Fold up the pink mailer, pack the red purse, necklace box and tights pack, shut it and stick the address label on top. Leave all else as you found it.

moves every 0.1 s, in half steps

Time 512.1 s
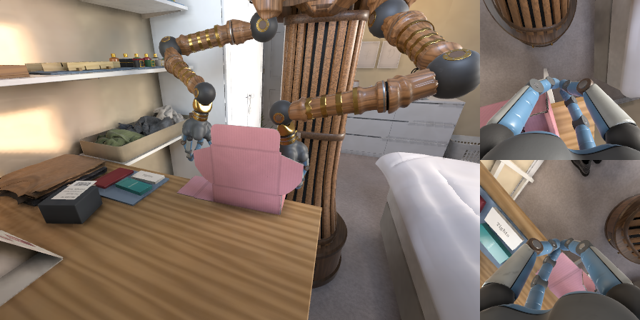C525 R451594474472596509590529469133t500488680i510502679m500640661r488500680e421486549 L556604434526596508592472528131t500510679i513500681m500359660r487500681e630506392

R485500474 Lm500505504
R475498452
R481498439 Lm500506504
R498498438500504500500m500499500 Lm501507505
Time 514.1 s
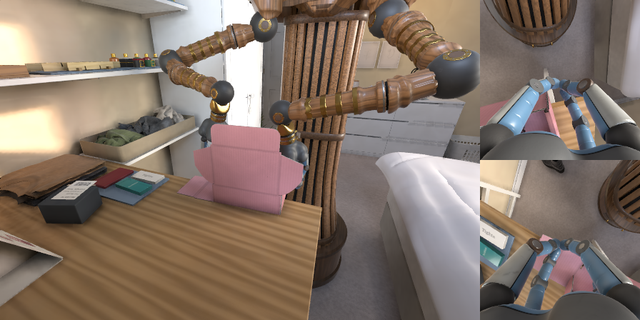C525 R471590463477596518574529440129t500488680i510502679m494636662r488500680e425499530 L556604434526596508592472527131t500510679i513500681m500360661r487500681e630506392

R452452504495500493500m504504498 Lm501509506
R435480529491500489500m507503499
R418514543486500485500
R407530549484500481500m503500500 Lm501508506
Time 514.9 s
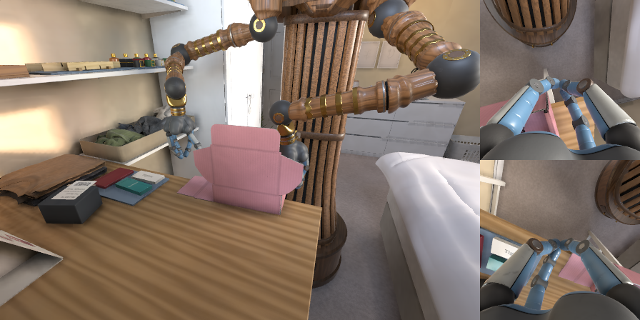C525 R438594478500600501578501437133t500488680i510502679m500640661r488500680e428493576 L556604434527596508592472528131t500510679i513500681m500359660r487500681e630506392

R434550546483502480500
R464568545480504480500 Lm501510506
R493588542480504480500 Lm501510507
R511598539481504479500e538550536 Lm501510507
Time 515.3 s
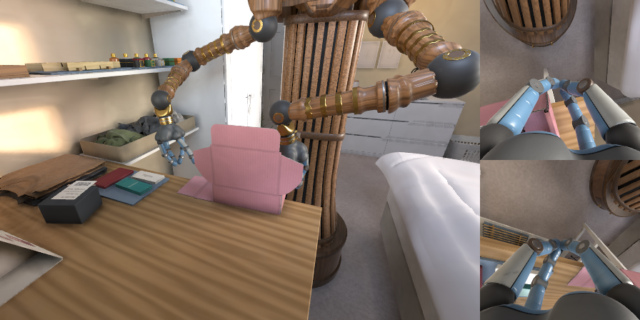C525 R429606486514598489576482437133t500488680i510502679m500640661r488500680e438502591 L556604434526596508592472528131t500510679i513500681m500360661r487500681e630506392

R514598533483504480500e526534519
R510598519488502487500e521544500
R508592497494502495500e517558478
R508564460e501550453
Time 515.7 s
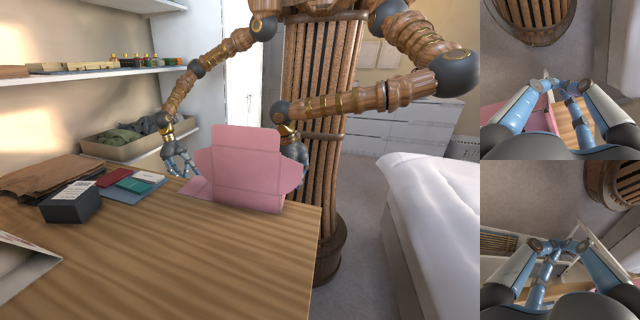C525 R432630490527594478571465439133t500488680i510502679m500640661r488501680e443512591 L556604434526596508592472528131t500510679i513500681m500360660r487500681e630506392

R509528434e486530443
R511478451e480498465
R509438481e485470503
R510418498e487456521 Lm500509506
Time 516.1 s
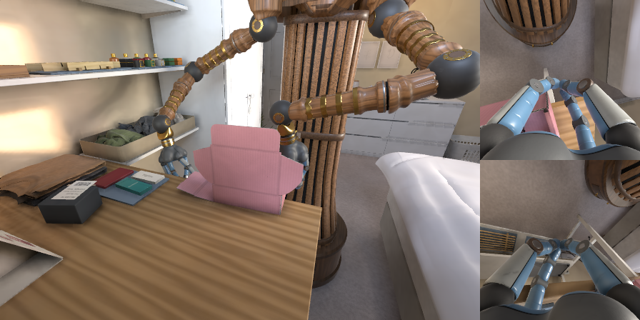C525 R433628481526594478571466438132t500488680i510502679m500640661r488501680e440513585 L556605433526596508592473527130t500510679i513500681m500360661r487500681e630506392

R514418499500500503500m499501499
R521420494503500503500m499502499 Lm500508506
R530420489506504505500
R540420487508508507500m500503498 Lm501508506
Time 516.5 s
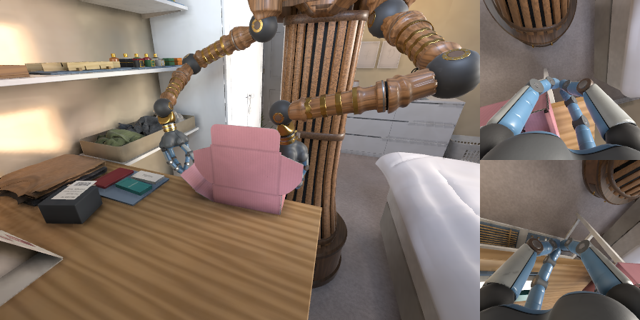C525 R437610480522595480571470436133t500488680i510502679m499640661r488501680e437503589 L556604434527596508592472528131t500510679i513500681m500360660r487500681e630506392

R550424488509510508500m501501499
R557430489509512508500m501500500
R563434486509512508500m502499500 Lm501510507
R570442484511512509500m501499500 Lm502510507
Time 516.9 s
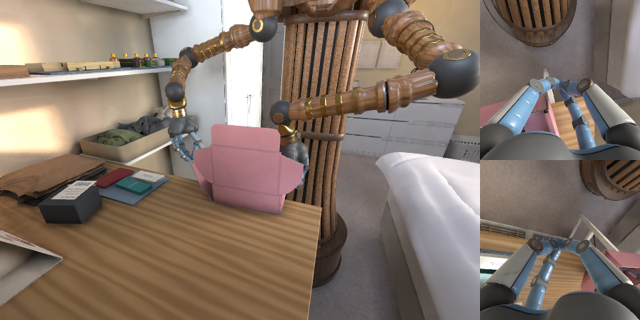C525 R449595477514598485567479428131t500488680i510502679m500638662r488501680e434496587 L556604434527596508592472527131t500510679i513500681m500359660r487500681e630506392

R575450483511514509500m501499500e477486453 Lm502511507
R583460484512514508500m500502499
R580470487510512506500m499505497 Lm501511507
R551484493m498507496
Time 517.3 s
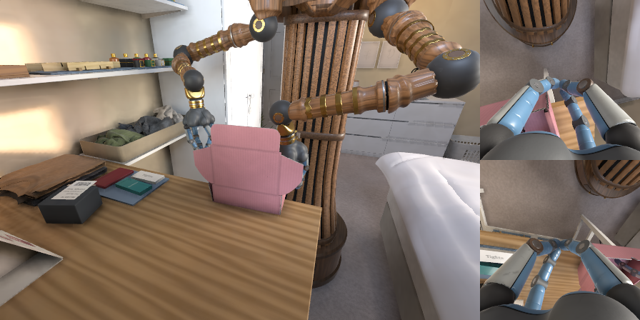C525 R465586474506599491560490420130t500488680i510502679m500638662r488501680e429495576 L556604433526596508592473528130t500510679i513500681m500360661r487500681e630506392

R518494500502502501500m498507495 Lm500510507
Rm499504497 Lm500509506
Rm500500499 Lm500508506
Rm502496502 Lm500508506
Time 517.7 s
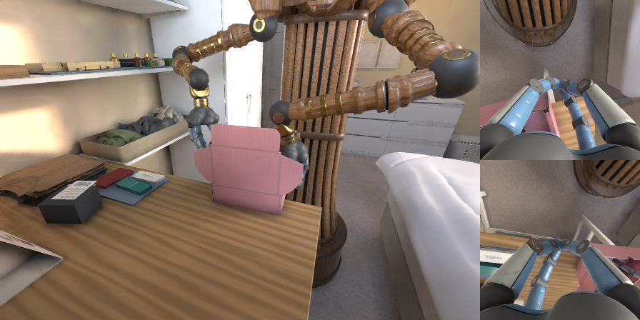C525 R467585474505600492559490420135t500488680i510502679m498642659r488501680e429495575 L556604434526596508592472528130t500510679i513500681m500360661r487500681e630506392

R503500500m504495503 Lm500508506
R504502498m505496502 Lm501508506
Rm504498501
Rm502501499 Lm501509507
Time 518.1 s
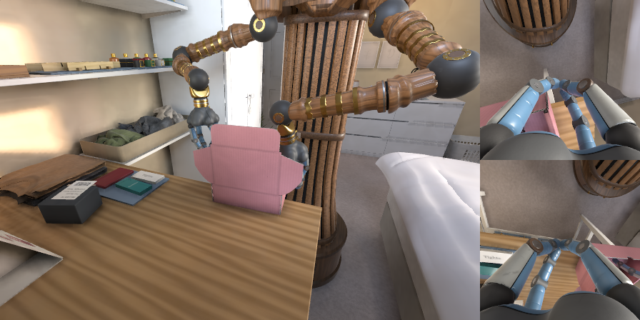C525 R467585473505600492559490420129t500488680i510502679m503637662r488501680e429495575 L556604434527596508592472527132t500510679i513500681m500359660r487500681e630506392

Rm499505497 Lm501510507
Rm496505497
Rm494505497 Lm501511508
Rm494505497 Lm501512508
R479508506498496499500t500483500i525498502m499413525r478499501
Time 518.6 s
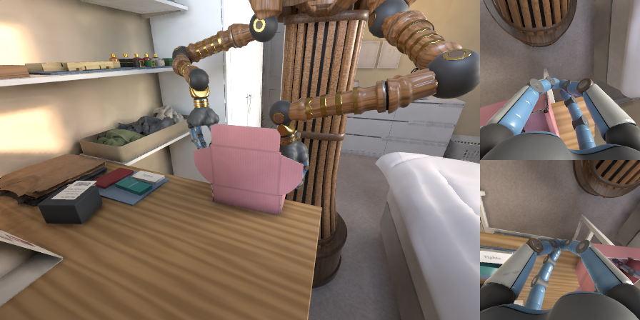C525 R467586473505600492559490420133t500487680i511501679m496640661r488501680e429495575 L556604434526596508592472527131t500510679i513500681m500360660r487500681e630506392

R439522513494490495500t500478499i533498502m504366505r473499501 Lm502512508
R412530516491488489500t500469501i529499499m505386492r472500499
R410532512491490487500t500477499i521500498m503468489r478500498 Lm501512508
R428528498492496482500t500481500i517500499m500524505r481500499
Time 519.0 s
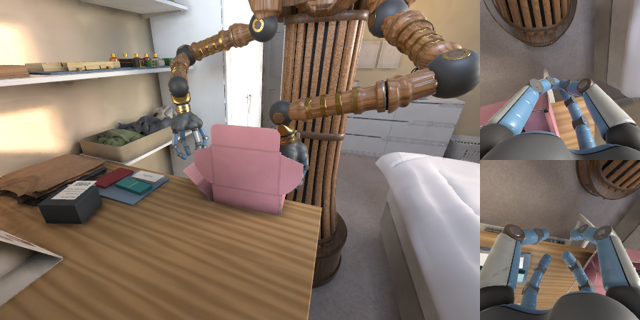C525 R451591476513598488564482425044t500456680i542500679m500519669r459500679e432493584 L556604434526596508592472528131t500510679i513500681m500360661r487500681e630506392

R453520478494502476500t500490499i512500500m500533510
R472514462498508472500m500522506
R483510456499510467500m500510502 Lm500511507
R488510453500512466500
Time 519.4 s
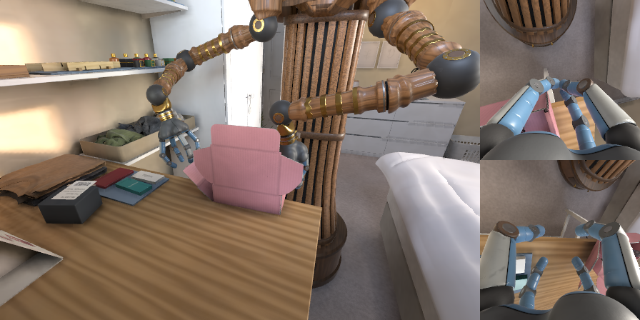C525 R444595468536592484553465423087t500446679i554500679m500553679r446500679e432500579 L556604434526596508592473527130t500510679i513500681m500360661r487500681e630506392

R487510454500512466500 Lm500510507
R488512453500512466500
R490512454500512466500e501544440 Lm500509506
R490512454500510466500e502542436
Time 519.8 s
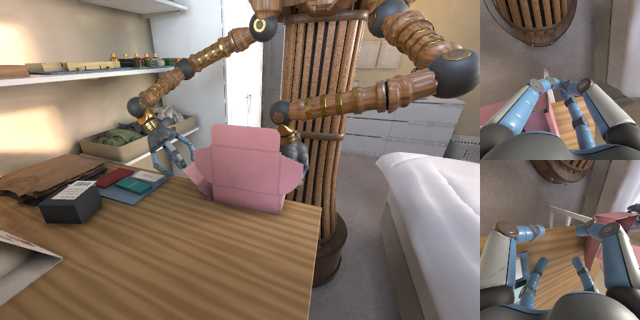C525 R441597457558579480535454418087t500446679i554500679m500553679r446500679e432509568 L556604434526596508592473527131t500510679i513500681m500360661r487500681e630506392

R490512454499510465500e507544434 Lm501508506
R493510465499510473500
R499506483
hold
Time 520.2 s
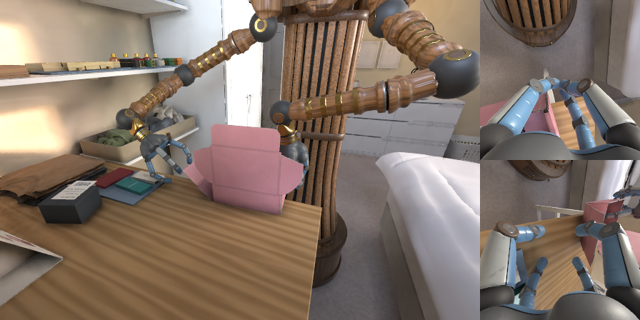C525 R440599451568569477523449417087t500446679i554500679m500553679r446500679e433516557 L556605434526596508592472527131t500510679i513500681m500359660r487500681e630506392

R502498501499500502500
Lm501509507
Lm501510507
Lm502511508
hold
R499498502 Lm501512508
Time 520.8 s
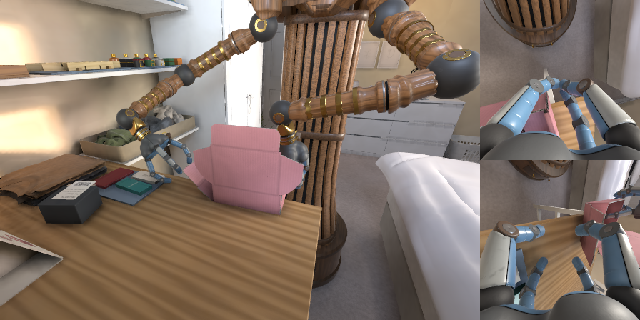C525 R440599451568569477523449417087t500446679i554500679m500553679r446500679e433516558 L556604434526596508592472528131t500510679i513500681m500359660r487500681e630506392

hold
Lm501513508
Lm500513508
R503498500 Lm500512508
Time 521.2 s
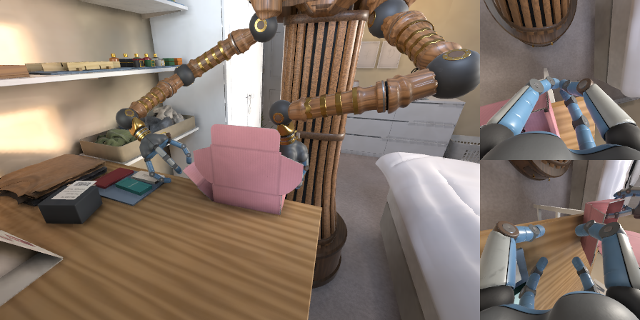C525 R440599451568569477523449417087t500446679i554500679m500553679r446500679e433516558 L556604434526596508592473528130t500510679i513500681m500361661r487500681e630506392

R507496498
R532490491 Lm500510507
R560486480 Lm500509507
R571480476498500493500e506510500
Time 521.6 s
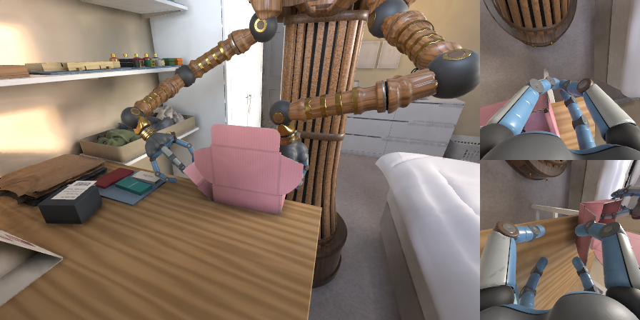C525 R446598449568570477524449417087t500446679i554500679m500553679r446500679e433517559 L556604434526596508592472527131t500510679i513500681m500360660r487500681e630506392

R569474478495500485500e508516497 Lm501509507
R566472478493500478500e515528495
R566474478493500475500e521538494 Lm501511508
R568476479493500481500e518532494 Lm502512508
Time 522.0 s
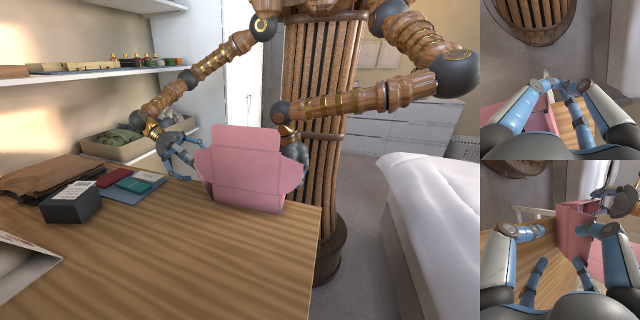C525 R463591443578557473515442420087t500446679i554500679m500553679r446500679e436522558 L556604434526596508592472527132t500510679i513500681m500359660r487500681e630506392

R571478479495500488500e514522496
R573480476498500493500e509516492
R573486476e508514491
R568496479i500501500e506512490 Lm501511507
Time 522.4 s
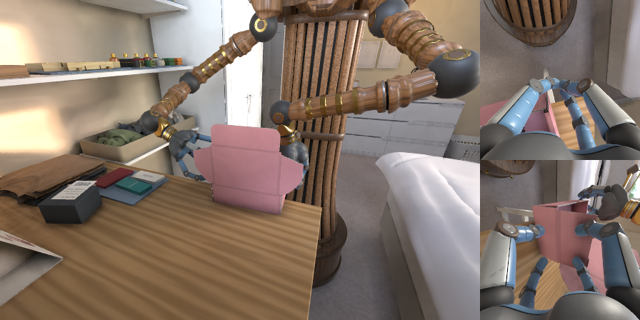C525 R478587438580553473513440421087t500446679i553499679m500553679r446500679e438526557 L556604434526596508592472528131t500510679i513500681m500360660r487500681e630506392

R557504483500500503500e505510488
R543508487502500510500i501501500e495496488 Lm500511507
R533508489506500521500m500501500
R525506492509500529500i502502500 Lm500510507
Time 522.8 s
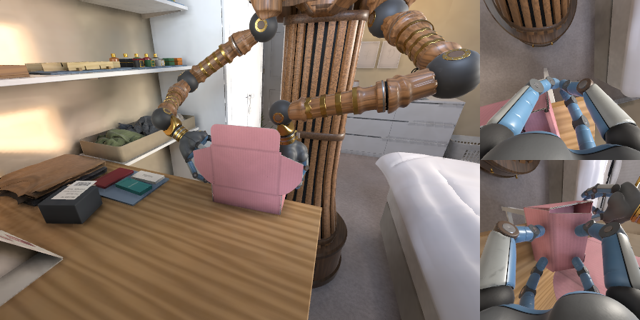C525 R486590435574562475519445419087t500446679i553500679m500553679r446500679e437524555 L556604434526596508592473528130t500510679i513500681m500361661r487500681e630506392

R520504496511500533500 Lm500509506
R515504497512502535500m500502500 Lm500508506
R515508497512500535500i500499500e465438454
R514512496511500536500 Lm501508506
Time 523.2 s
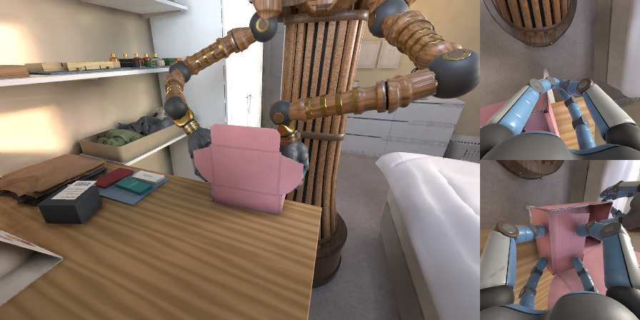C525 R489592435556581481531458415088t500446679i554501679m500553678r446500679e430512549 L556604434527596508592472527131t500510679i513500681m500359660r487500681e630506392

R514514496511500533500
R508510497507500522500
R503504500 Lm501510507
Lm501511507
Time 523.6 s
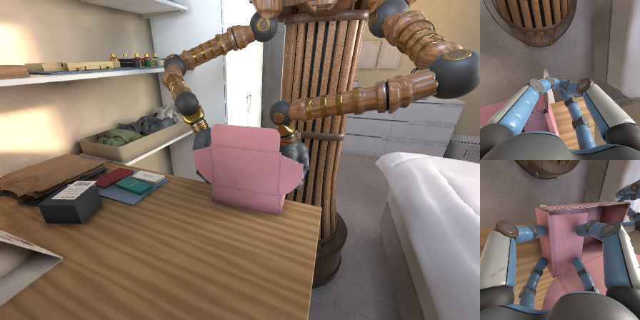C525 R490594434545588484536466413088t500446679i554500679m500554679r446500679e427505541 L556605434526596508592472527131t500510679i513500681m500359660r487500681e630506392

Ri499500500m500501501 Lm501511508
Lm501512508
Rt500503500i497499500m500498500r504500500
R504506498502500510500t500509500i492500500m500492500r506500500
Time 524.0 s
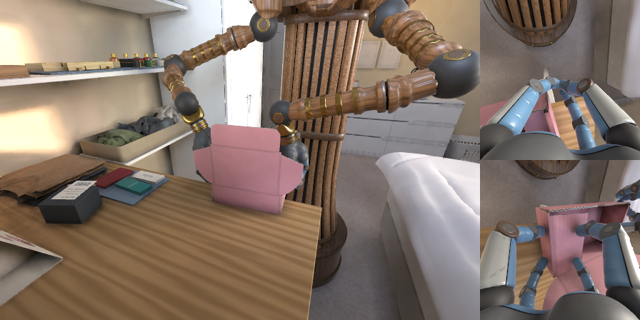C525 R489594434544588484536467413086t500448679i553500679m500554679r448500679e427505541 L556604434526596508592472528131t500510679i513500681m500360660r487500681e630506392

R505514497507498519500t500505500i490500500m500489500
R505518497509498523500t500499500i495500500m500495500r506500500
R507518498507500525500t500498500i495500500m499494500r506500500e496474441
R506514500506500524500t500507498i492500497m500491497r509500497
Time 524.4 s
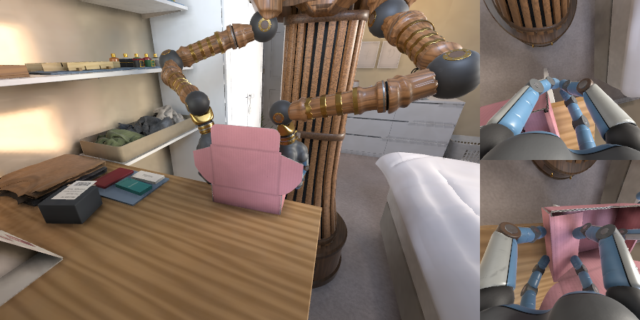C525 R490597434531595489541477412078t500450679i546500679m500547679r454500679e425501531 L556604434526596508592473527131t500510679i513500681m500360660r487500681e630506392

R504512501506500521500t500510498i491500497m500490497r508500497
R503512503507500519500t500509498i491499497m500490497r508500497 Lm500511507
R502512501507500517500t500503500i497499500m499496499r504501499
R502510501505500512500t500501500i499499500
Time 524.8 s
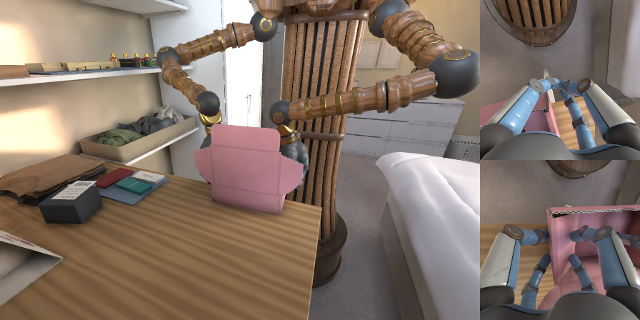C525 R489600434516598494543488411061t500459677i539500677m501539677r461500677e426498523 L556604434526596508592473527130t500510679i513500681m500360661r487500681e630506392

R503508500504500511500 Lm500510507
R502512501504500511500 Lm500509507
R500516500505500512500
R502520501505500512500t500498501i504500502m499505502r496500502
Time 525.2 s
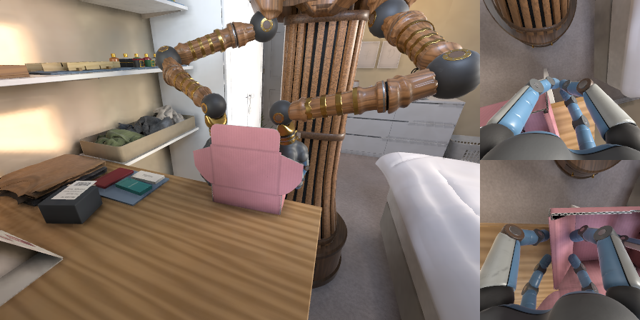C525 R489603434508600497544494410061t500459677i539500677m501539677r461500677e427498517 L556605434527596508592472527132t500510679i513500681m500359660r487500681e630506392

R502520501504500511500i505500502
R502520501504500511500i505499503m499505503 Lm501512508
R500516500504500511500i503499502m499503502
R501510498502500507500 Lm502512508
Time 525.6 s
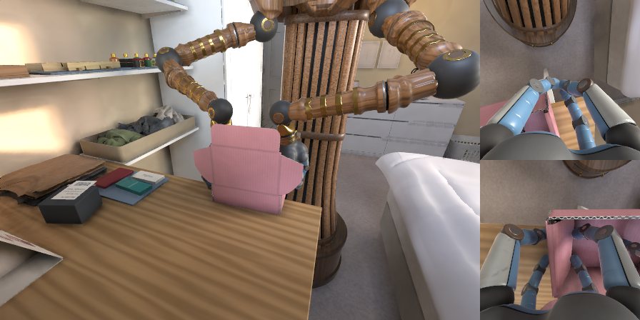C525 R489607434501600500545499410069t500457678i546500680m501546680r457500679e428499512 L556604434526596508592472527131t500510679i513500681m500360660r487500681e630506392

Rm498500500 Lm502512508
hold
Ri498499499m498499499 Lm501512508
Rt500502500i497499499m499497499r502500500
R499500502t500504500i497500499r504500500
Rm500497499r504500500 Lm500512508
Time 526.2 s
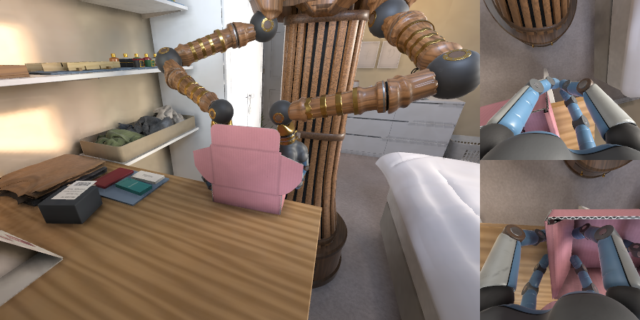C525 R489607434501600500544500410066t500460678i545500680m500546680r460500679e429499511 L556604434526596508592472528131t500510679i513500681m500360660r487500681e630506392

R499500502t500504500r504500500
R499500502t500504500r504500500
R497502503t500504500r504500500 Lm499512508
Rt500504500r504500500
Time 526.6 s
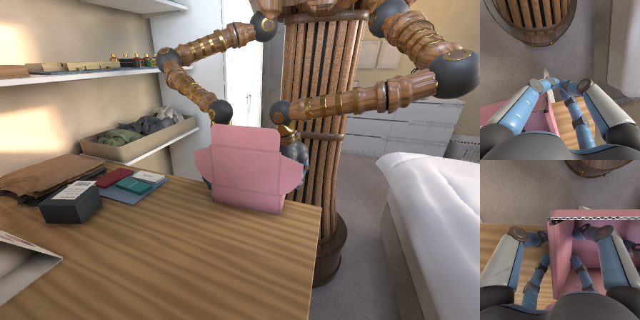C525 R488608435500600500544500410061t500465678i545501680m501545680r464500679e429499511 L556604434526596508592472527131t500510679i513500681m500360660r487500681e630506392

R499500502t500504500r504500500 Lm500512508
R497500500t500504500r504500500
R496500502t500504500r505500500 Lm501512508
Rt500504500r505500500
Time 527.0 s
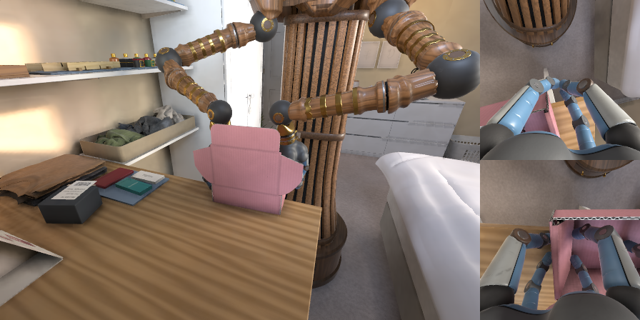C525 R488608435501600500544500410056t500470678i545501680m501545680r469500679e428499512 L556604434526596508592472527131t500510679i513500681m500360660r487500681e630506392

R499498502t500504500r505500500 Lm502512508
R497498503t500504500r505500500
R496500502t500504500r505500500
Rt500504500r505500500
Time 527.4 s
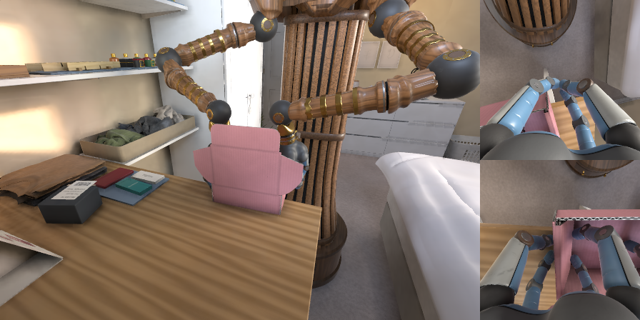C525 R487608435500600500544500410051t500475679i545501680m501545679r474500679e428499512 L556604434526596508592472528131t500510679i513500681m500360660r487500681e630506392

R499500502t500504500r505500500
R499500502t500504500r505500500 Lm501512508
R499500502t500505500r506500499 Lm500512508
Rt500501500r501500499
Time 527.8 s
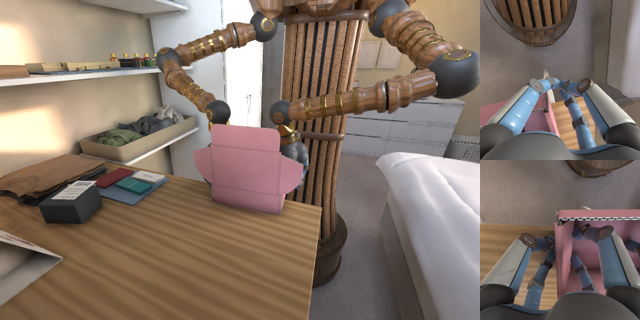C525 R486608435501600500544499410047t500479679i545501680m501545679r479500679e428499513 L556604434526596508592472528131t500510679i513500681m500360660r487500681e630506392

Rt500509494i481499493m499482493r515500491
Rt500519487i465499484m498466484r530500480
Rt500526482i456498476m498457477r538501472
Rt500519488i472495486m497471486r526504482
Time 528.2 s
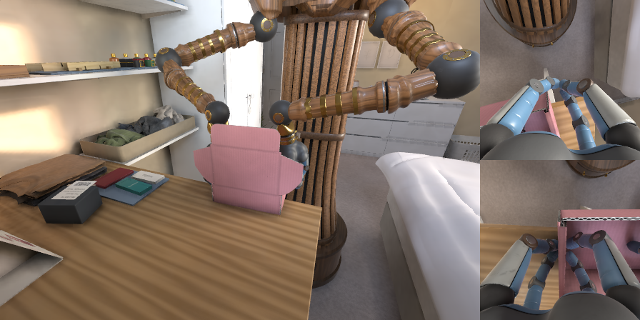C525 R485609435500600500544500410012t500488673i519503669m502520669r490499673e428499513 L556604434526596508592473527130t500510679i513500681m500361661r487500681e630506392

Ri491494496m496490495r522503484 Lm500511507
Rt500516489i493494497m495493497r527502478 Lm501510507
Rt500519487i489494495m494489495r531502475 Lm501509507
R508492499t500517488i488494493m494488494r531502474 Lm501508506
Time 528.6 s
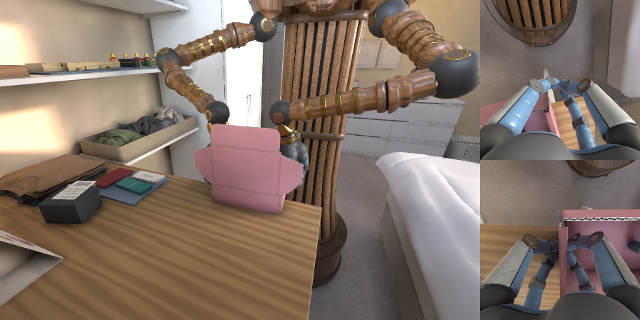C525 R485609436500600500544500410012t500489673i519503670m502520670r490499673e428499513 L556604434526596508592472527131t500510679i513500681m500360661r487500681e630506392

Rt500518487i489493494m493488494 Lm502508506
R510492498t500518486m493489494
R510490498i490492494m492489494r532502473
Rt500519485i490492495m491490495
hold
Rt499520484i491491495m490490495r531503473
hold
Rt499521483i493490496m490491495
Rt499522482m489491495 L504510501
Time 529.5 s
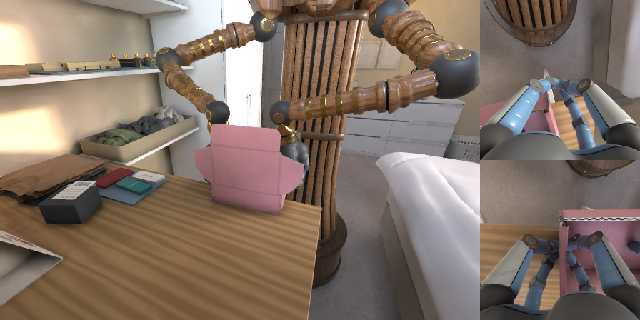C525 R485608435500600500544500410012t500489673i519503670m502520670r490499673e428499513 L556604434526596508592472528131t500510679i513500681m500360660r487500681e630506392

L496476499m501509507
Rt499522481i494489497m488492496r531503474 L487438497m500509506e442470497
Rt499520484i498489500m487495498r526503479 L486412498m500503502e455454490
Rt500508495i503489501m486501500r522503483 L496406499502500491500m499495496e482452487
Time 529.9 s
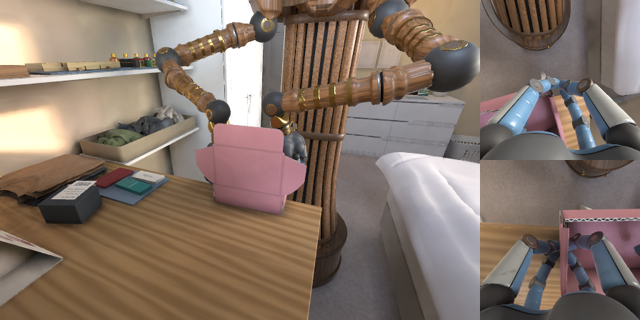C525 R486608435501600500544500410012t500490672i520503671m502521671r490500673e428499513 L554593433534594510590465527123t500510679i513500681m501368666r487500681e625500391

Ri503488501r524503481 L512416495503502497500m499493495e507456485
R503498497r527503478e502496489 L530432484500506503500m500494495
R496498478i499491500r526503479 L551464465501512511500
R488500458i498492499m488498499r526502479 L570494450500516518500
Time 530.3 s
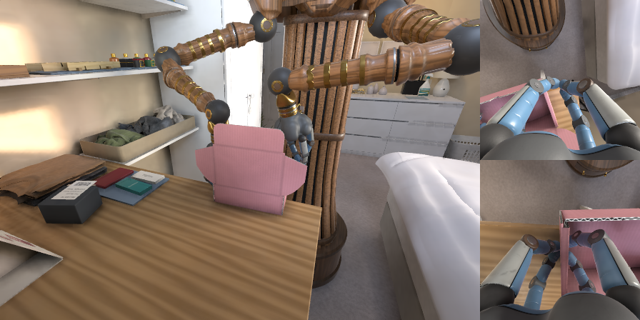C525 R485607433500600500544500410015t500489673i524499673m501523672r491500673e428498511 L559579429531595509592468522129t500510679i513500681m500362661r487500681e633492387

R486502449t500510494i495493498m488496498r528502477 L581508440499520523500m500498499
R486500449t500512492i491493496m488492496r531502474 L581510437499522526500e642486507
R485500453t500514490i488493494m488488494r534501470 L578510438499522526500e642484517
R487500457499500502500t500515488i487493492m487487492r535501467 L576512436500520524500e641484527
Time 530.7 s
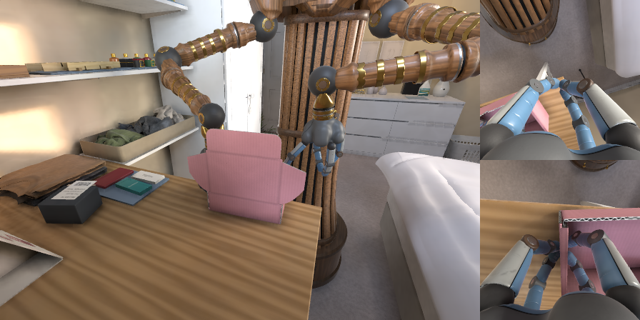C525 R482608422501600500545500410014t500490673i523500673m501523672r491500673e431498504 L575581415514599505599486507131t500510679i513500681m500360660r487500681e664489388

R491506474t500515489m487487493r533501470 L573512437499520526500
R498510493i488493493r530501474 L571512437499522526500
R500512503m486488493 L568512437499522526500
R500516503r531501473 L566512436499520526500
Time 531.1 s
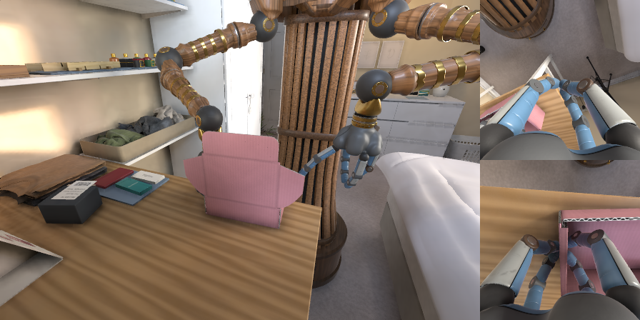C525 R481609418500600499545499410013t500490673i523500672m501523671r491500673e432499502 L589584401495600504599505490131t500510679i513500681m500360660r487500681e694487398

L562512434498520524500e598494558
Ri480501487m499481488r527500479 L552512439498518524500e576496553
L530506465498512514500e543502532
Ri480500487 L509502489e512506510
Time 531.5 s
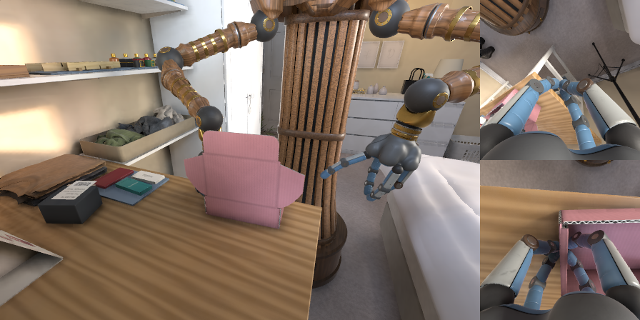C525 R481609418500600499544499410012t500490672i521503670m503521670r491500672e432499502 L600587389480598505595521478131t500510679i513500681m500360660r487500681e711487409

Ri483496489m496483490 Le498502499
R502512504i483497490
hold
hold
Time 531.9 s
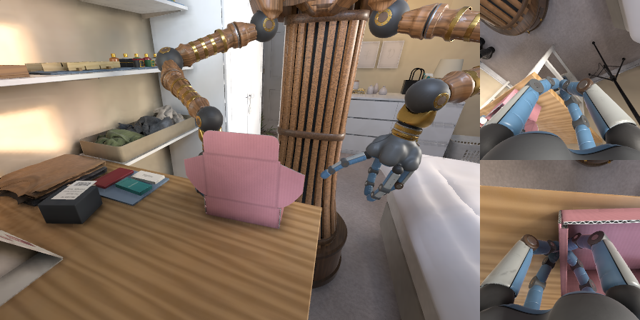C525 R481609418500600499544499410011t500490672i520503670m504521670r491500672e432499502 L600587389480598505595521477131t500510679i513500681m500360660r487500681e711487409

L497498503
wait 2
Rt500514490i484497490m496484491r525500481
R503508503t500507496i492498496m498492496r513500492
R504504501500498500500t500499500i500500501m500499500r501500500
